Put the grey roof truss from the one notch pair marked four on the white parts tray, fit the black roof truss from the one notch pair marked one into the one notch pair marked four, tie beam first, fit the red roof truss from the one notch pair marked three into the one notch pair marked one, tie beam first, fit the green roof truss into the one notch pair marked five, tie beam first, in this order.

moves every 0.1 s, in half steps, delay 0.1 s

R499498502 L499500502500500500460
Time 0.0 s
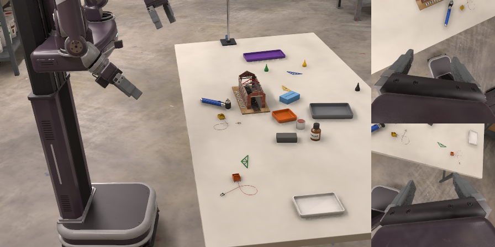C529 R452648574568574500535467412094e406541597 L471640725534590475449495414094e414529736

L503506530499494497460
L510518575498486493460
L514528607499480491460e526522538
L513530617499480489461e537520548
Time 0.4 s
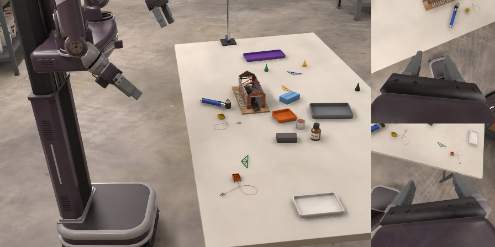C529 R452648573568574500535468412094e406541597 L472643734539589476455495411040e415531738

L515530618501478490500e533524555
Re499502502 L515530618501478490500e524534556
L513530616501478492500
L513528616501478490500
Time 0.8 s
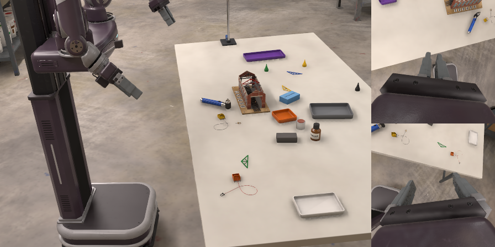C529 R453648574568574500535467412094e406541598 L475649757548586481468496405015e422537749

L513530617501476490500
L515530618501476490500
L515530618499478489500
L513530616499478489500
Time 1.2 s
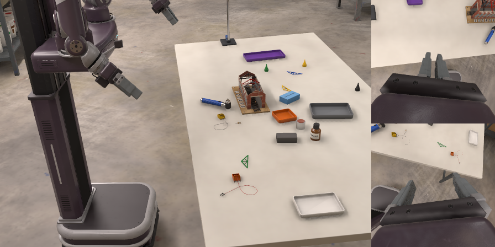C529 R453648574568574500535467412094e406541598 L478656781556582488483497402015e426545763

L513530616501476492500
L513528616501476490500
L513528617501478490500
L513528616501478490500
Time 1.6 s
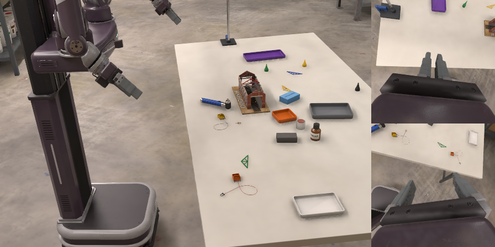C529 R453648574568574500535467412094e406541598 L482663808563577497499496400015e428558781

L510520587501482492500
L503508543
hold
hold
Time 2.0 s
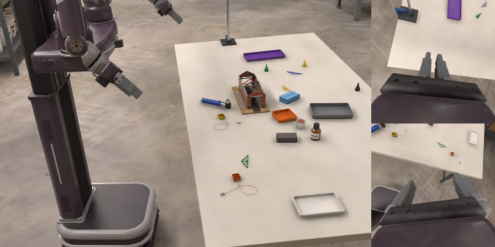C529 R453648574568574500535467412094e406541598 L483666819566575501507496400015e428563787

hold
hold
B500499500
B502493501
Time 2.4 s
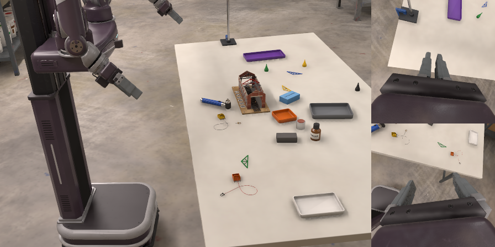C529 R453648574568574500535467412094e406541598 L483666819566575502507496400015e428563786

L500498500 B505482502
B509470503
B512459505
B515450506
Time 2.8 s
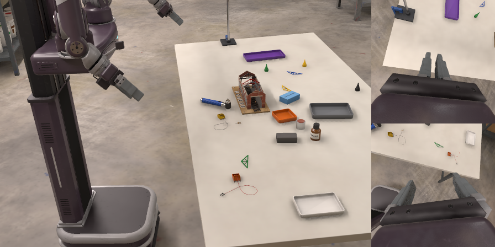C529 R455647566568574500536467413094e408542591 L484666811566575502508496400015e429563780

B516442507
B518438507
B519436507
B519436507
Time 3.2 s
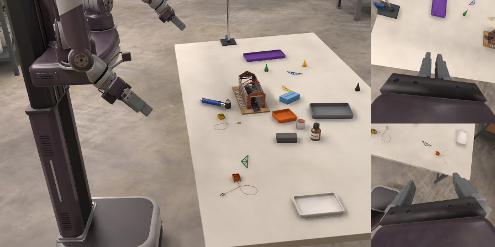C529 R463648542568574501537467413094e415541568 L487666788566575504510496401015e432563757

B517438507
B516443507
B514451506
B511461504
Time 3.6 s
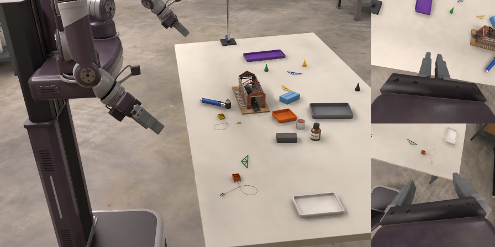C529 R473648515567574503539468414094e425541538 L491665762566575505512497401015e438563727

B508472503
B505484502
B503492501
B503491500
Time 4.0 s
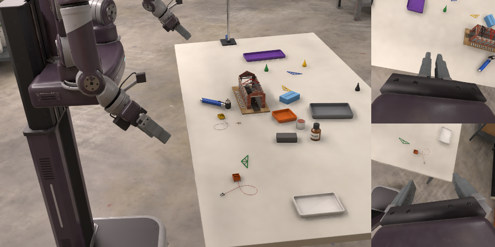C529 R476648508567574504540468414094e428541530 L493666755566575506513497401015e439563720

B507483500
B512473501
B516463501
B519454501
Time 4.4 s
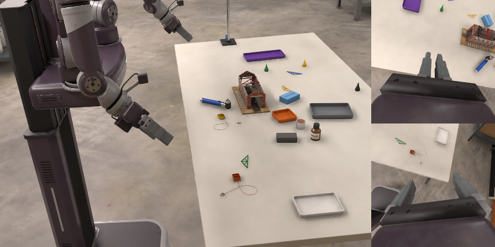C529 R479647501568574503540467415094e430541523 L495666748566575505513496401015e442563713

B522446502
B524441502
B525438502
B526436502
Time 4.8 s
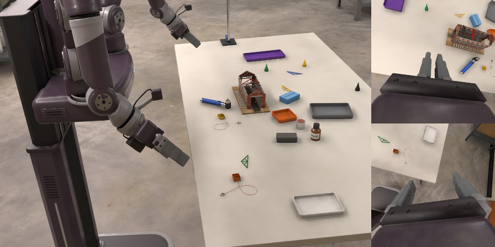C529 R490648475567574504540467415094e442541495 L506666721566575506513496401015e452563685

B527436502
B526437502
B525440502
B523445502
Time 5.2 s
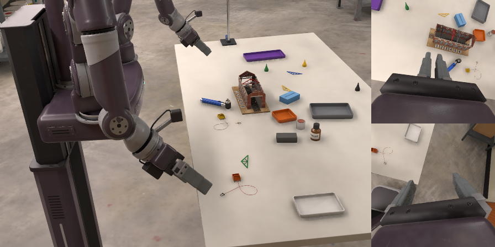C529 R502648448567574504541468415094e454541469 L516666695566575506514496401015e463563659

B520452501
B516459501
B513468501
B509478501
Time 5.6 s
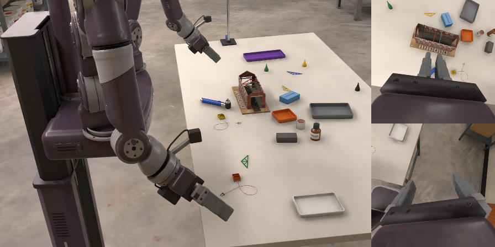C529 R509648432567574505541468415094e460541455 L522666679566575507514497401015e469563645

B505489500
hold
hold
hold
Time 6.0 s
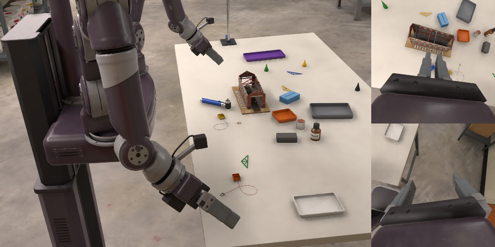C529 R511648428567574505541468415094e462541449 L524666675566575507514496401015e471563639

hold
hold
L536514499502502501500
L573534502501504503500
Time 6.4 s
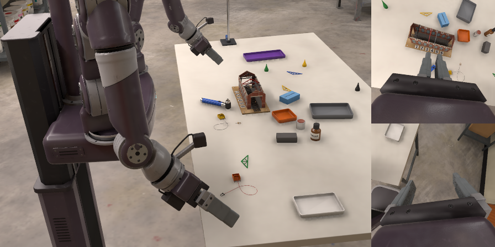C529 R511648429567574505541467415094e462541449 L524666675566575507514497401015e471563639

L591546504501504503500
L591544504502504501500
L590540501504506501500
L586538500
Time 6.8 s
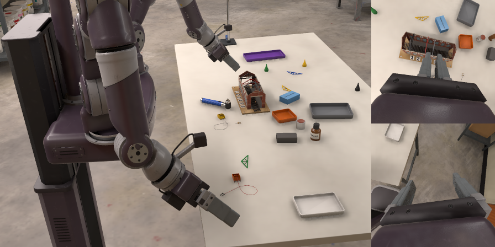C529 R511648429567574504541467415094e462541449 L543675676565576505510497401015e482573641

L571534500504504501500
L550530501
L527524502
L508520501
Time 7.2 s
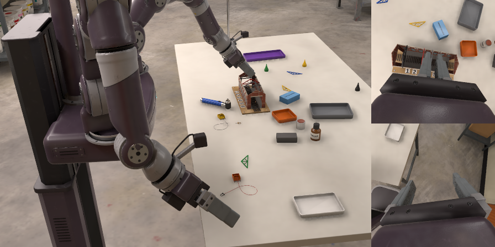C529 R511648429567574505541467415094e462541449 L557683677564577504508499400015e493584641

L498510499
hold
hold
hold
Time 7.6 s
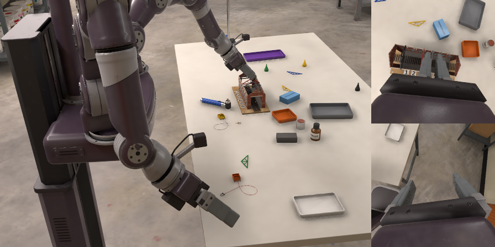C529 R511648429567574504541467415094e462541449 L557685677564577505508500400015e493586641

hold
hold
L498496499
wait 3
L496510499
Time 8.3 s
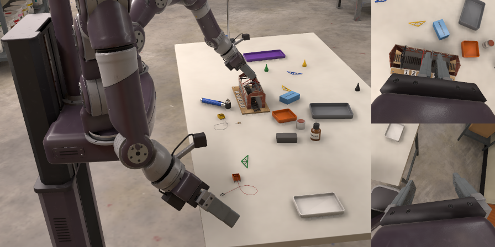C529 R511648429567574504541467415094e462541449 L557685677564577505508500400015e493586641

L496524501
L497532501
L498532499
L499522497
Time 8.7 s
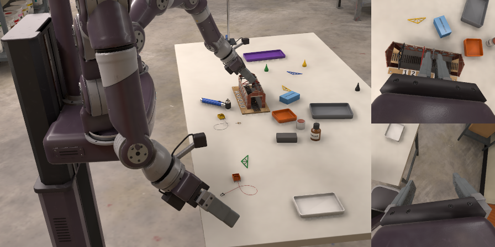C529 R511648429567574504541467415094e462541449 L556691677564577505508499400015e493591642

L498512499
L498502499
hold
hold
L498498499500502500485
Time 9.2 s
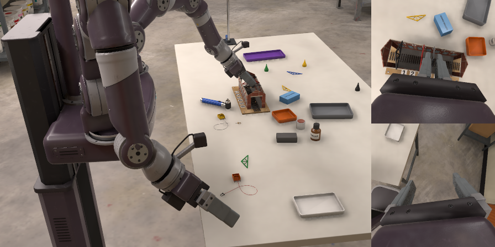C529 R511648429567574504541467415094e462541449 L556692677564577505508500400015e493592642

hold
L498498499500500500500
hold
hold
